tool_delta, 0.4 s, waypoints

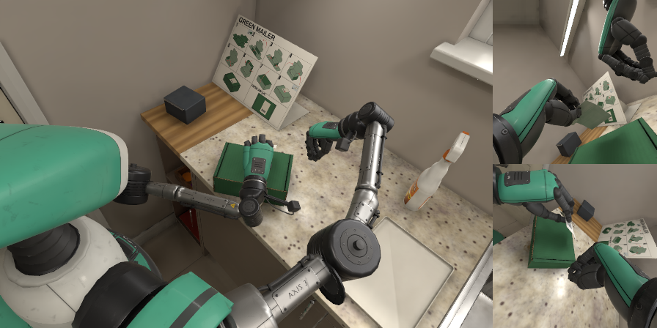R 227 626 577, -1 100 -1, -75 0 67, 0, tips 15 41 124, 21 51 126, 4 50 125, -13 51 122, -27 53 110. L 84 609 592, 8 47 88, -9 88 -46, 0, tips 15 -41 124, 21 -52 125, 4 -51 125, -12 -47 121, -28 -49 110. Base. Camera 1708, 4 76 65, 100 -5 0

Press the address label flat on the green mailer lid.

R500500500t500503499i500497499m500500500r501501500l500500500 L500513507t500490497i500506498m500504498r500499500l500499500 B500500500
